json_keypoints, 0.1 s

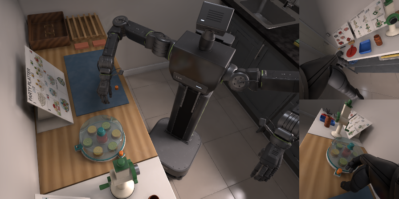R 372 -347 128, -4 17 -98, 97 24 0, 32, tips 12 17 104, 20 61 106, 5 61 105, -9 34 55, -18 33 49. L 417 401 312, 0 0 -100, -100 0 0, 81, tips 13 10 103, 18 -89 104, 3 -90 105, -11 -90 102, -24 -88 86. Base. Camera 921 164 1062, -56 -27 -78, -52 85 8
{"right": {"points": [376.7, -367.2, 246.5, 346.7, -353.1, 128.3, 396.8, -340.7, 128.3], "thumb": [12.4, 17.0, 104.5], "index": [20.3, 61.3, 105.7], "middle": [4.9, 61.1, 105.5], "ring": [-8.7, 33.9, 55.2], "little": [-17.7, 33.3, 49.3]}, "left": {"points": [417.6, 400.8, 431.5, 367.0, 400.6, 311.7, 467.6, 400.5, 311.4], "thumb": [12.6, 10.4, 103.3], "index": [17.8, -89.0, 104.3], "middle": [3.3, -89.5, 105.2], "ring": [-10.6, -90.1, 102.1], "little": [-23.7, -87.9, 85.7]}, "base": [0.0, 0.0, 0.000]}

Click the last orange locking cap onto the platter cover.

{"right": {"points": [344.1, -392.2, 235.2, 311.7, -384.7, 117.0, 358.3, -362.1, 117.0], "thumb": [12.5, 17.3, 104.5], "index": [20.3, 60.9, 105.7], "ring": [-8.8, 33.8, 54.6], "little": [-17.4, 33.3, 49.5]}, "left": {"points": [417.5, 400.6, 431.5, 367.0, 400.6, 311.6, 467.6, 400.6, 311.5]}}
